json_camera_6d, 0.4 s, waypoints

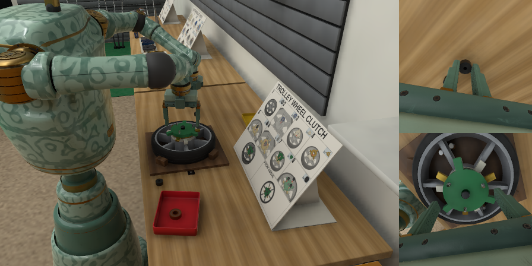R -63 -39 1179, 1 86 52, 100 3 -6, 101. L -35 -141 1507, 2 86 51, 69 -38 62, 22. Base. Camera 679, -1 -86 -51
{"right": {"position": [-0.063, -0.039, 1.179], "rotation": [0.063, -0.515, 0.855, 0.998, 0.025, -0.059], "gripper": 0.101}, "left": {"position": [-0.035, -0.141, 1.507], "rotation": [-0.726, -0.336, 0.600, 0.687, -0.381, 0.618], "gripper": 0.022}, "base": [0.000, 0.000, 0.000]}

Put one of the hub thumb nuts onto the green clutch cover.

{"right": {"position": [-0.094, 0.000, 1.091], "rotation": [0.018, -0.515, 0.857, 1.000, 0.002, -0.020], "gripper": 0.083}, "left": {"position": [-0.045, -0.171, 1.422], "rotation": [-0.957, -0.139, 0.256, 0.291, -0.493, 0.820], "gripper": 0.000}, "base": [0.000, 0.000, 0.000]}
